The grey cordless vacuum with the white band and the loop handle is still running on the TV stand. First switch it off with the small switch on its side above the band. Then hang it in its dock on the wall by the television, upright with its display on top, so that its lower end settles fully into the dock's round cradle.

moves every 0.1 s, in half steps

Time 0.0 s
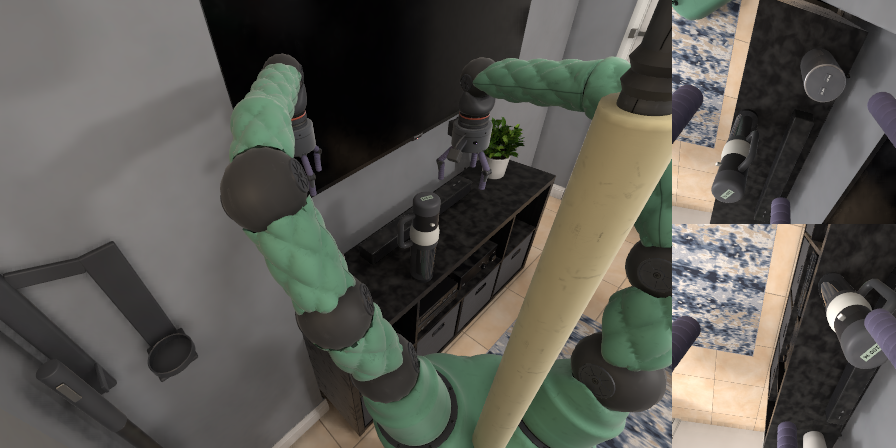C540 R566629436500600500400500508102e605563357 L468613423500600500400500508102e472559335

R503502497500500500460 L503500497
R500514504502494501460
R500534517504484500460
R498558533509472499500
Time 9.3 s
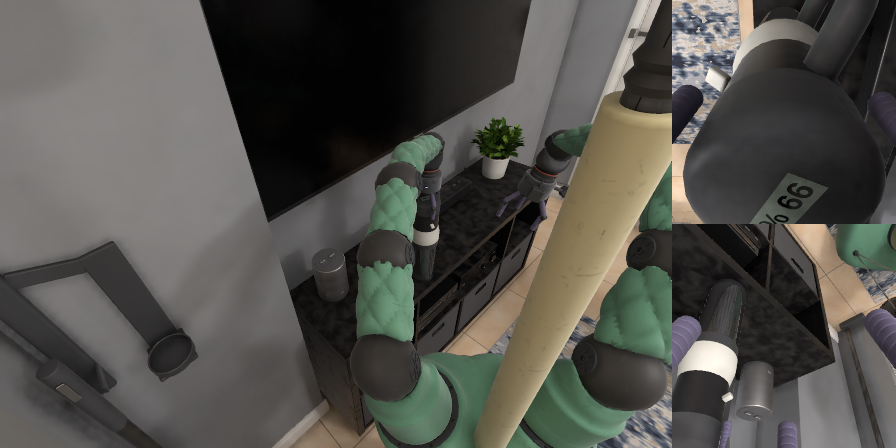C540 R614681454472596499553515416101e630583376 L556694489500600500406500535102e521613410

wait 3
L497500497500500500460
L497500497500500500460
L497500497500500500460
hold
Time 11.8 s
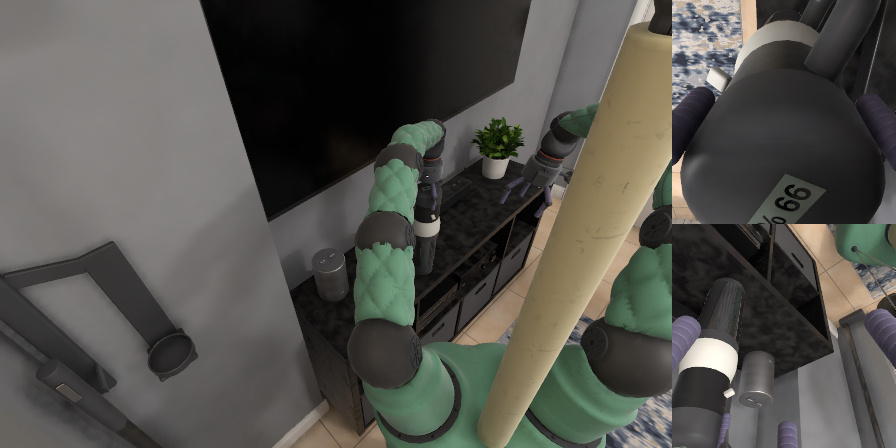C540 R615669454472596499553515416101e630572375 L556683488500600500406500535091e521602410

hold
hold
hold
hold
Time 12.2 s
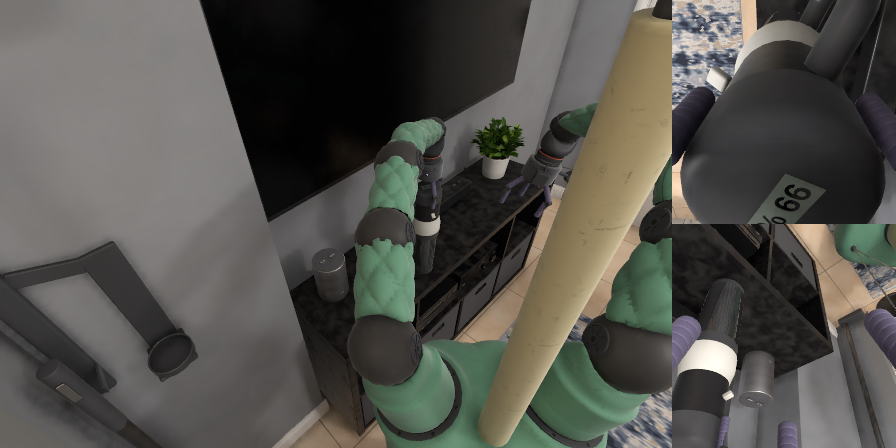C540 R615669454472596499553514416101e630570376 L556682489500600500406500535091e521601410

hold
L481474476502490501500
L464458454502480501500
L442436428502466501500
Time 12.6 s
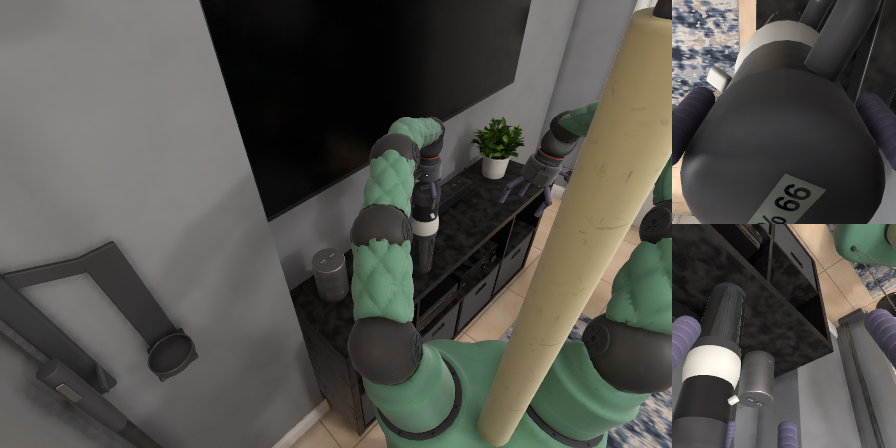C540 R615669454472596499553514416101e630570376 L553680485500600502404500528091e518595408

L429422413500458500500
L421416403499454502500
L421414403499452502500
L421416403502452501500
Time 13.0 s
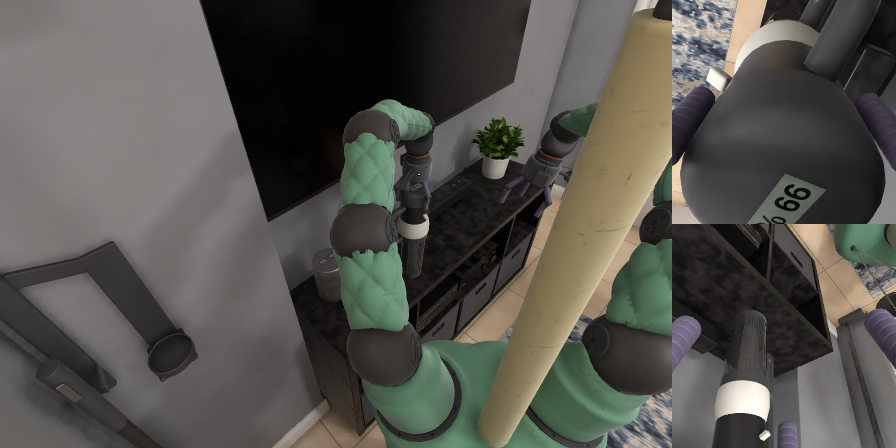C540 R614669454472596499553514416101e630570376 L541667469499600502400499502091e507576396

L421416403500452500500
L419416405502452501500
L416418406502452501500
L414420407502452501500
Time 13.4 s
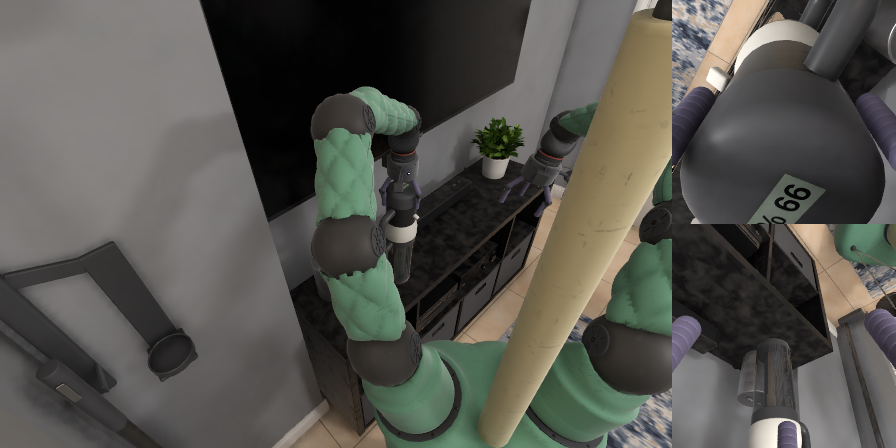C540 R614669454472596499553514416101e630570376 L528655453499600503403500474091e495562380

L411420408502452501500
L408422409500452500500
L405424412502452501500
L404426414502452501500
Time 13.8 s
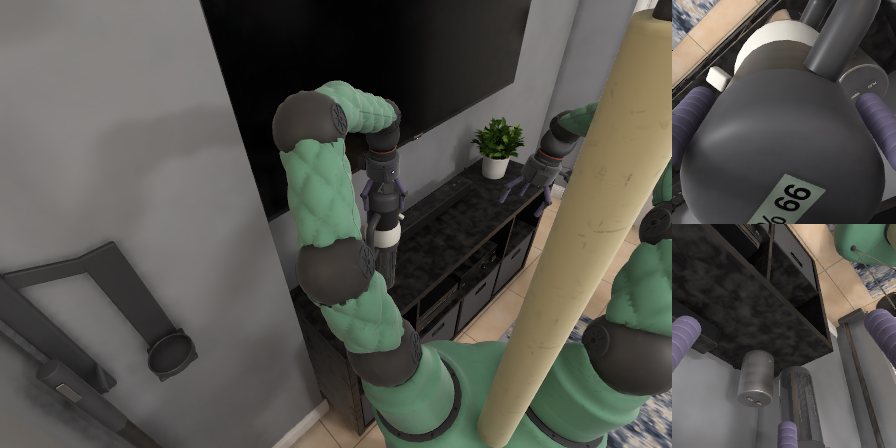C540 R614669454472596499553514416101e630570376 L513644438498600504414501449091e484554362

L402426415501452503500
L399428416501452503500
L397430418502452501500
L396430419502452501500
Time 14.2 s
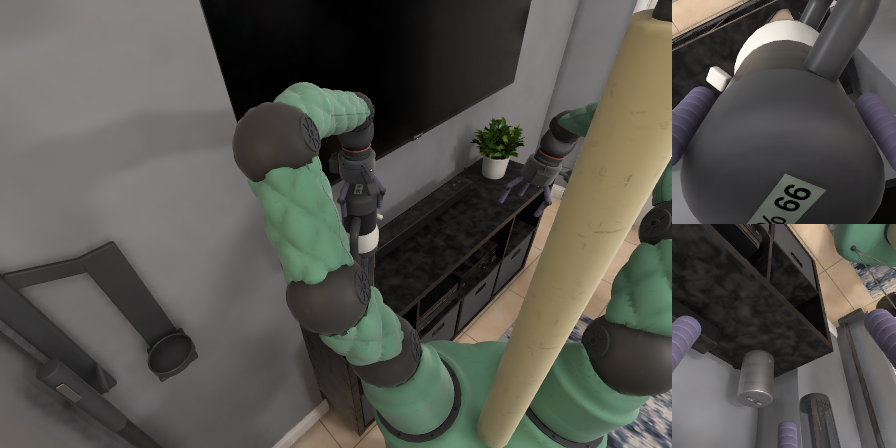C540 R614669454472596499553514416101e630571376 L497634424497600504432501427091e476549343

L395430421504454501500
L395430421503454503500
L395430421504454501500
L396430419502452501500
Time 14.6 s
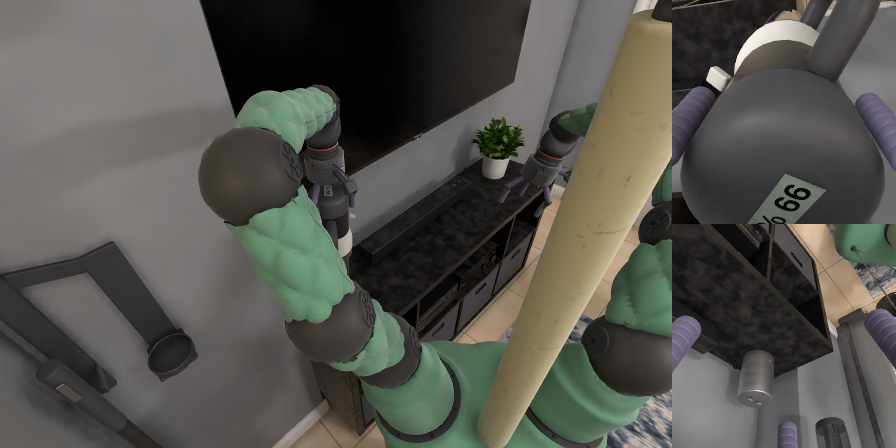C540 R614669454472596499553514416101e630571376 L479624411496600504454502411091e473548325

L396430419502452501500
L396430419501452503500
L396430419503454503500
L396430419503454503500
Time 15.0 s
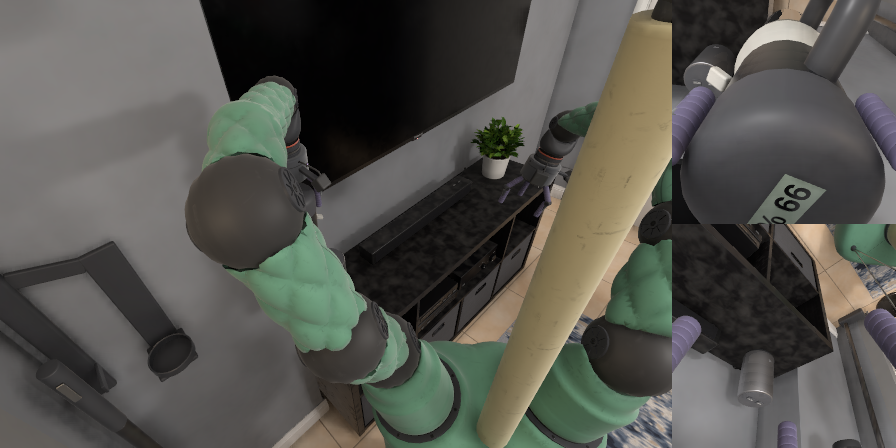C540 R614669454472596499553514416101e630571376 L462614398495600503479502402091e475548310

L396430419503454503500
L396428419503452503500
L396428419503452503500
L396430419503452503500
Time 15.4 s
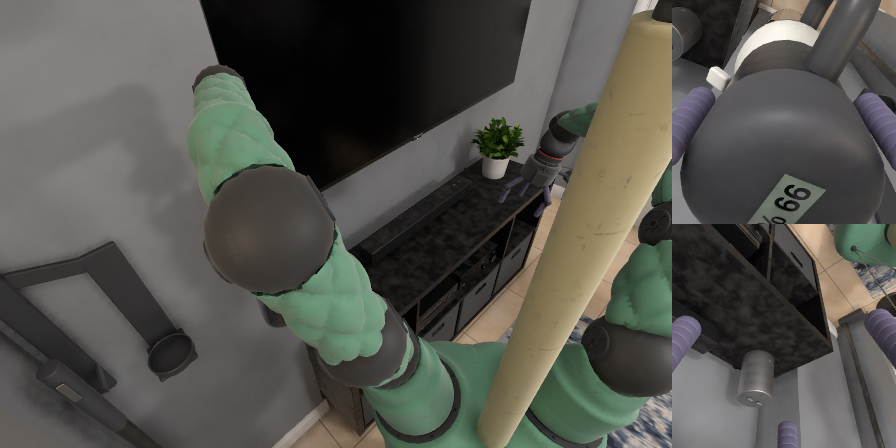C540 R614669454472596499553514416101e630571376 L447605386495600503503503400091e482546302

L396430419503454503500
L396432419502454505500
L395436423502456505500
L390442430500458504500
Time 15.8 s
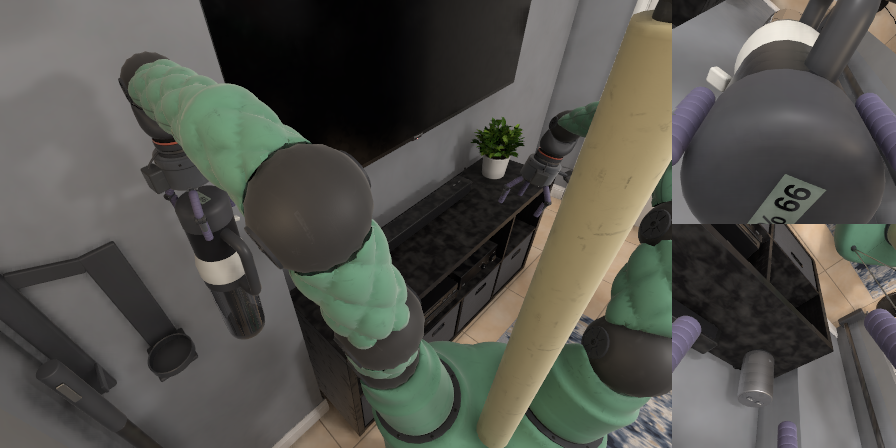C540 R614669454472596499553514416101e630571376 L428594372494600503533505406091e490544304

L387450437500460504500
L385460447500464504500
L384470456500468506500
L383480466500472506500
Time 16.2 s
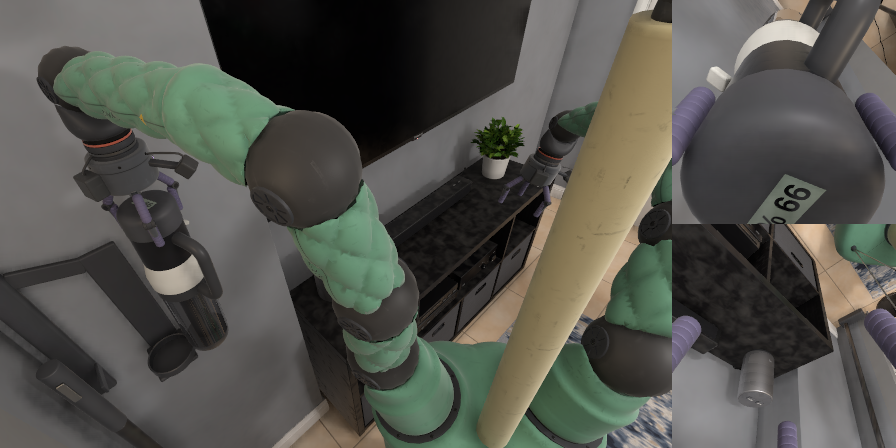C540 R614669454472596499553514416101e630571376 L409589364493600503551506414091e488542315

L384488473499474504500
L386496480499476504500
L393502483500480504500
L416514489500486504500
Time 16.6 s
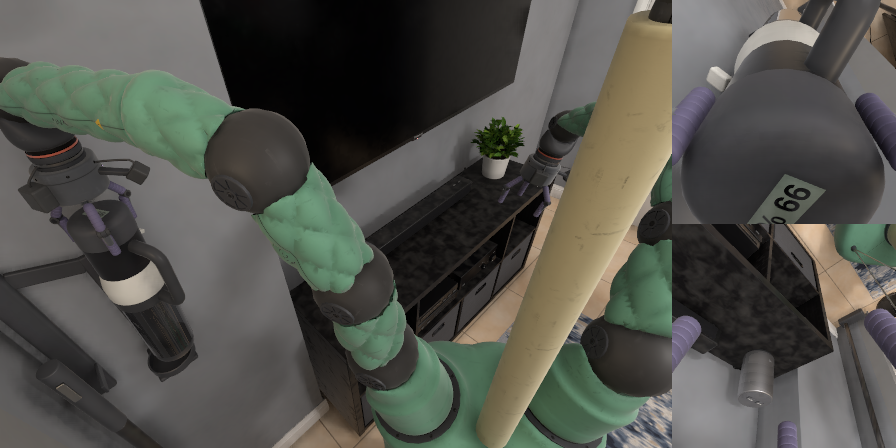C540 R614669454472596499553514416101e630571376 L392590361493600501561505421091e476544325

L448522495
L477518498499496502500
hold
hold
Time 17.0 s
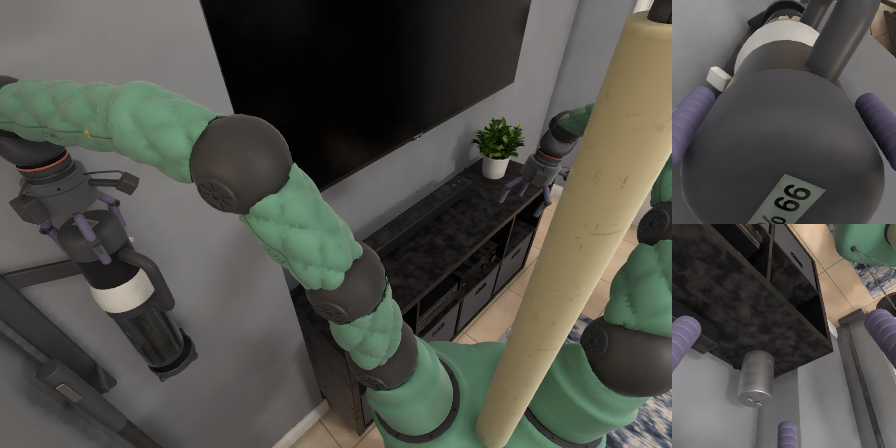C540 R614669454472596499553514416101e630571376 L385594361492600501564506424091e471546327

hold
hold
hold
hold
hold
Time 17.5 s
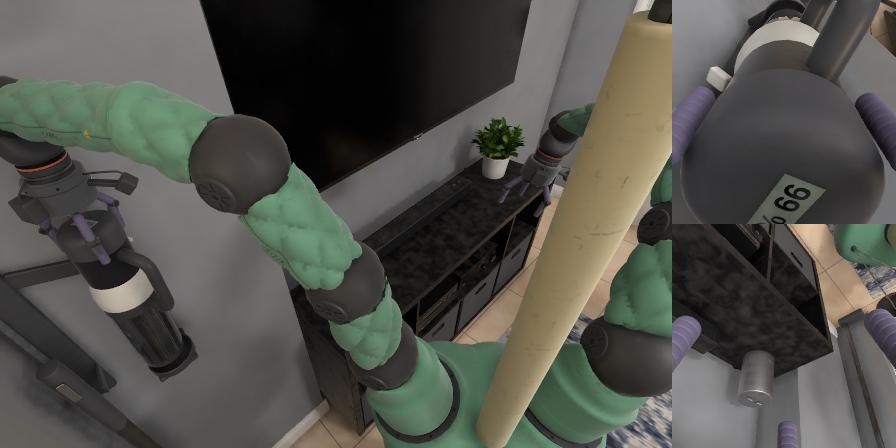C540 R614669454472596499553514416101e630571376 L385594361492600501564506424091e471546328

L508490495
L510488495
hold
hold
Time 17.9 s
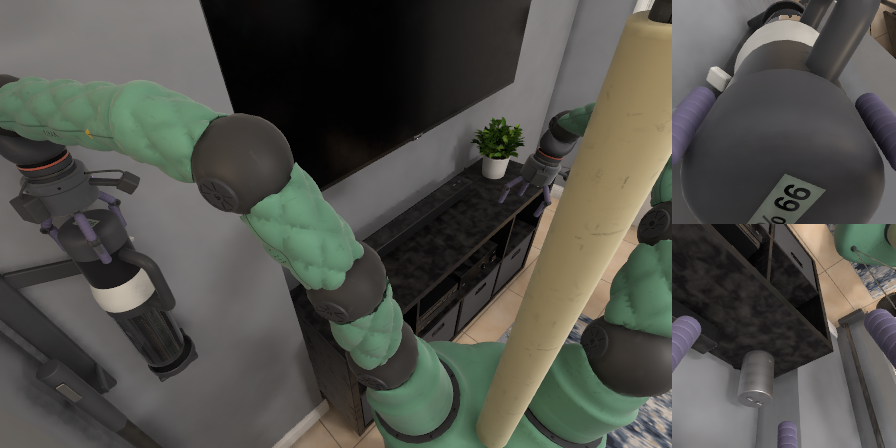C540 R614669454472596499553514416101e630571376 L386594360492600501564506424091e472545327

hold
hold
L503502499
L504512501
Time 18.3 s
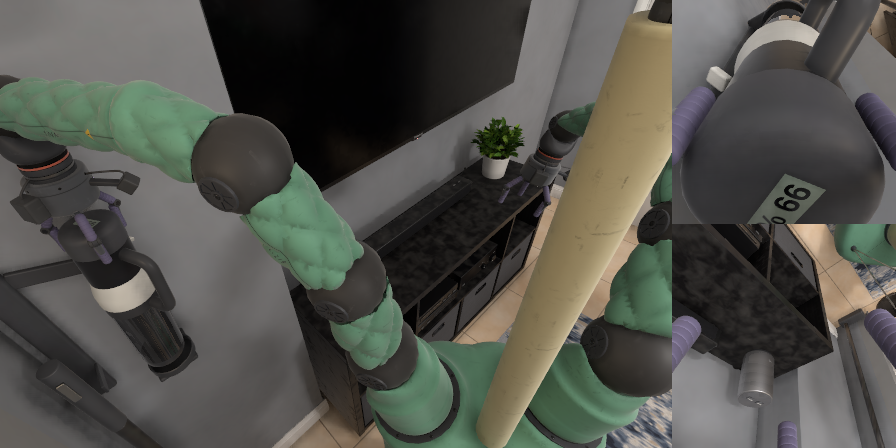C540 R614669454472596499553514416101e630571376 L386595361492600501564506424091e472545327

L503516503
L504514501
L509510499
L512510496
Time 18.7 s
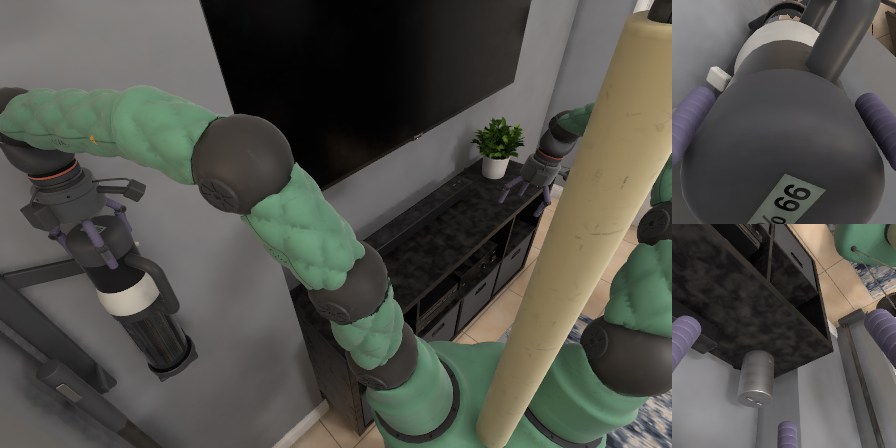C540 R614669454472596499553514416101e630571376 L386599362492600501564506424091e472546327

L498506493501500496500
L476504491502500490500
L459508491501500485500
L454512491501500487500
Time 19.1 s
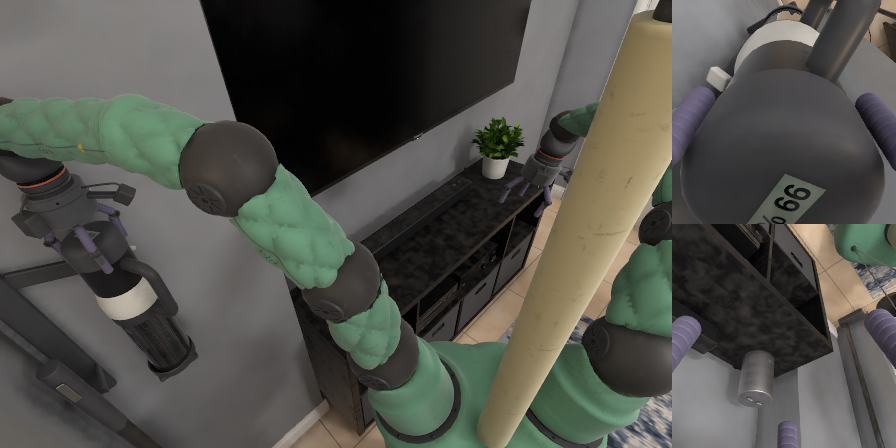C540 R614669454472596499553514416101e630571376 L382601361498600502565503424091e467548329

L471510493501500492500
hold
hold
hold
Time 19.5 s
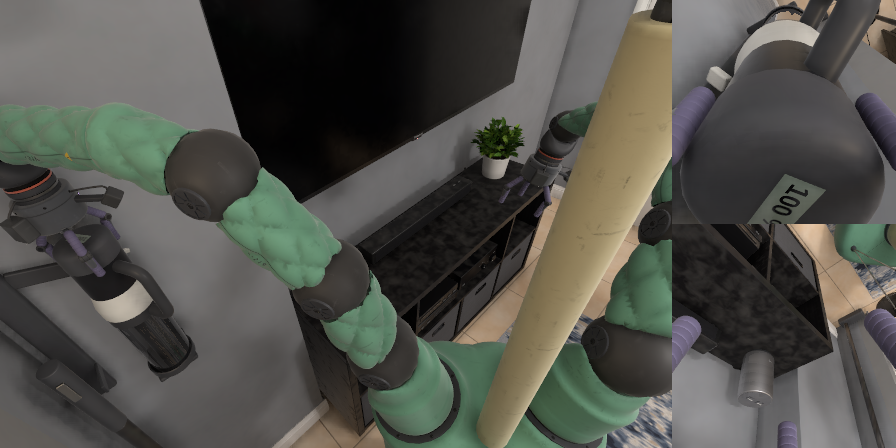C540 R614669454472596499553514416101e630571376 L379602360501600503565501424091e461550331

L500500496
hold
L499508497500500500511
hold
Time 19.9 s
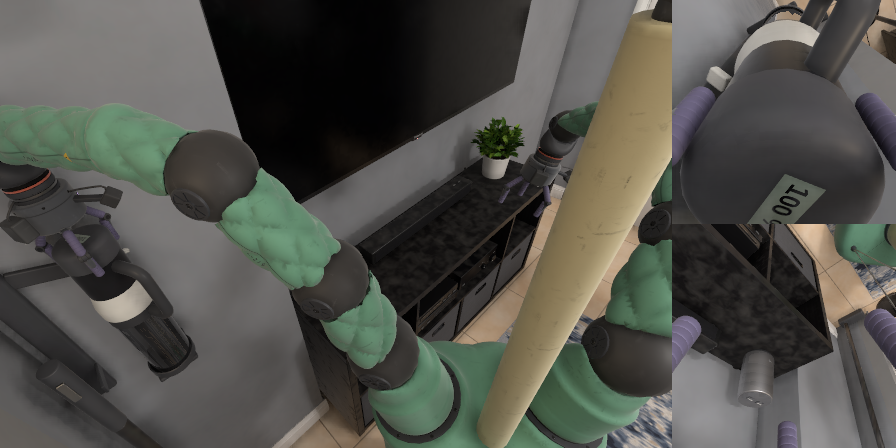C540 R614669454472596499553514416101e630571376 L379602360501600503565501424091e461551331

hold
hold
hold
L501504496
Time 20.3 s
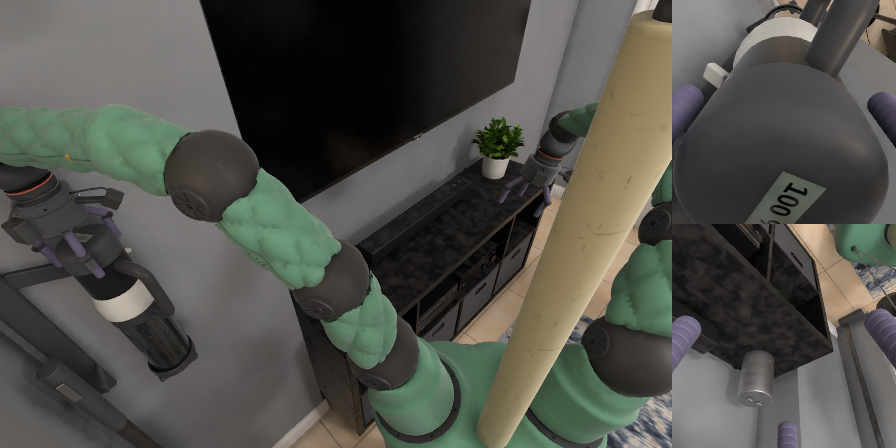C540 R614669454472596499553514416101e630571376 L378603360501600502565501424102e461551331

L503486497
L503458497
L503428497
L503410497
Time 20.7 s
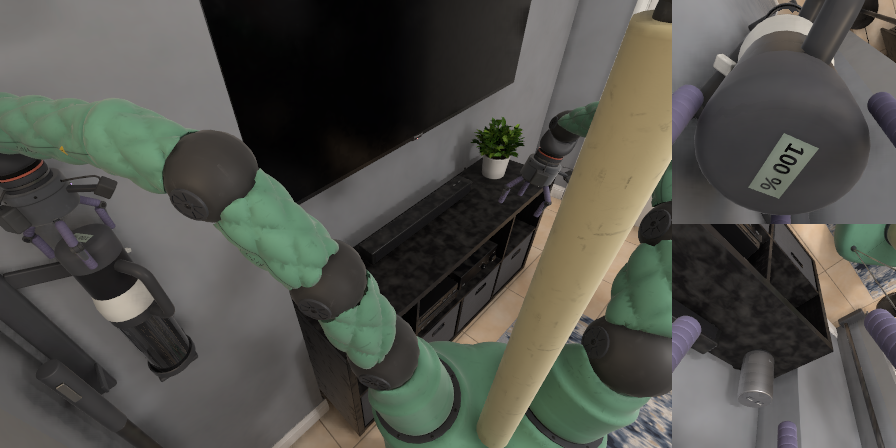C540 R614669454472596499553514416101e630571376 L379595360501600502565501424102e460551332

L515408489
L535414477
L564436460
L594460444
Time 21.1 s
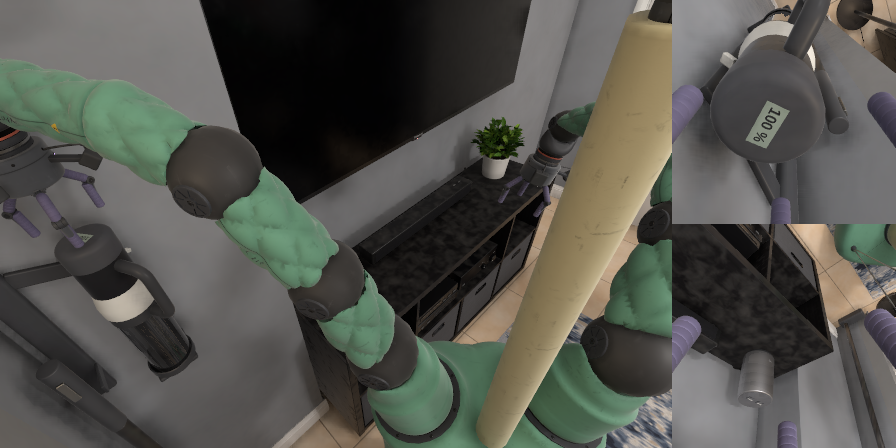C540 R614669454472596499553514416101e630571376 L383583358501600502565501424102e462549331

L614482432
L622494429
L610500435
L589502446
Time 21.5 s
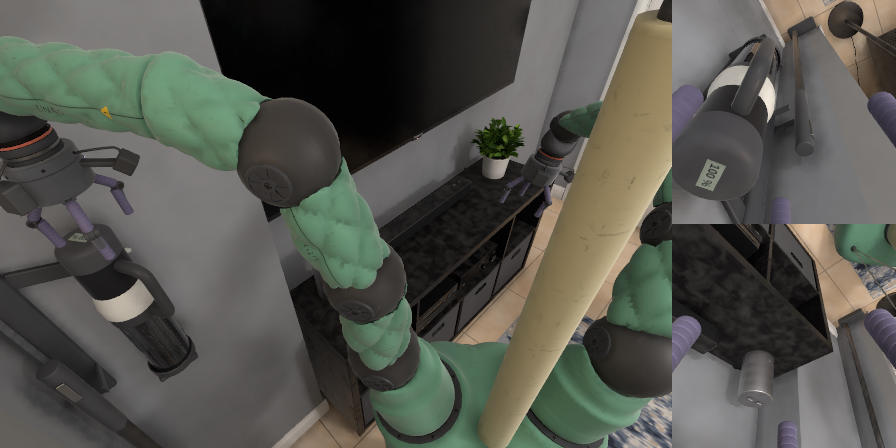C540 R614669454472596499553515416101e630571376 L402580347500600503565502424102e483542324

L559502463
hold
hold
hold
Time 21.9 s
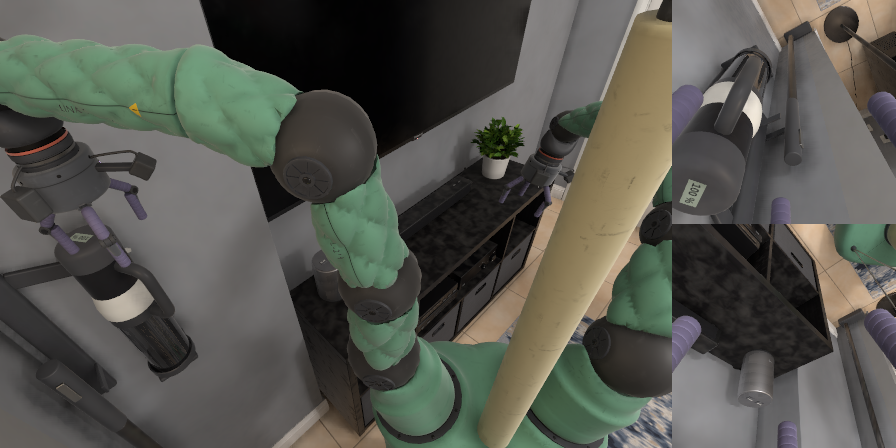C540 R614669454472596499553514416101e630571376 L409580343501600503565502424102e492540322

hold
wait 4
L500502496
hold
hold
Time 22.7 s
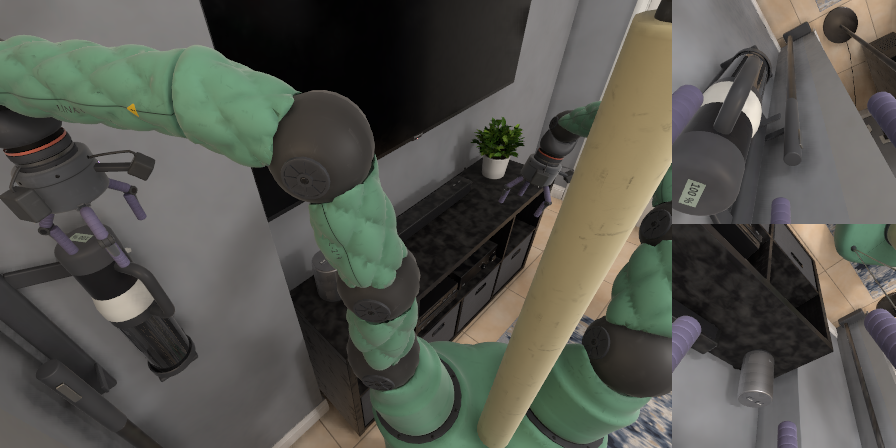C540 R614669454472596499553514416101e630571376 L409580343501600502565501424102e491540322

hold
hold
hold
hold
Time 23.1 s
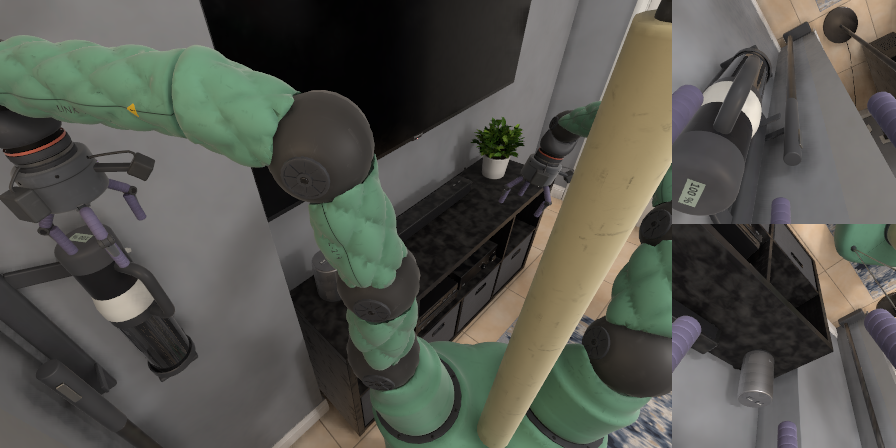C540 R614669454472596499553514416101e630571376 L409580343501600502565501424102e491540322

hold
hold
hold
hold
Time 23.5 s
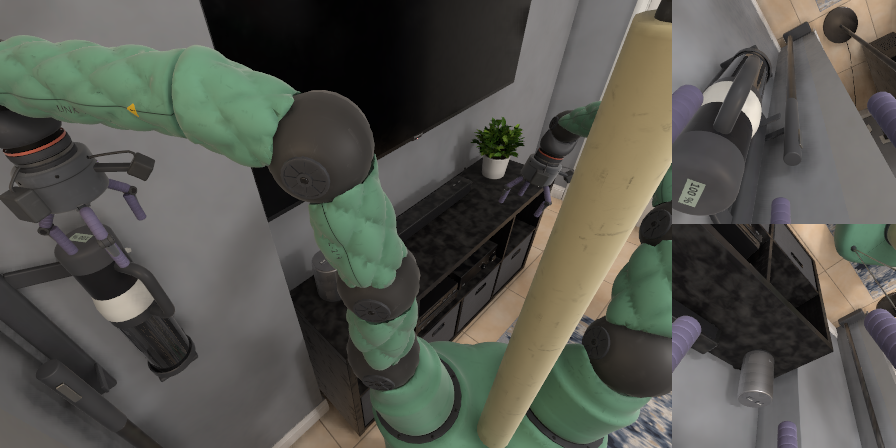C540 R614669454472596499553514416101e630571376 L409580343501600502565501424102e491540322

done
